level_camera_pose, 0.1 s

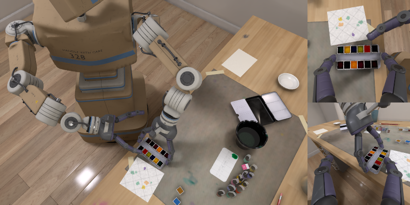R -50 748 335, 94 34 1, -4 13 -99, 126, tips 0 -74 146, 0 74 147. L 2 786 278, -32 87 -39, -77 0 63, 114, tips 0 66 147, 0 -65 147. Camera 802, 0 85 52, 100 0 0
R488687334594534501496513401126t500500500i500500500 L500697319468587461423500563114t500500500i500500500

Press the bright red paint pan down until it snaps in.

R489687335 L500697319468587461423500563099t500489502i500517502
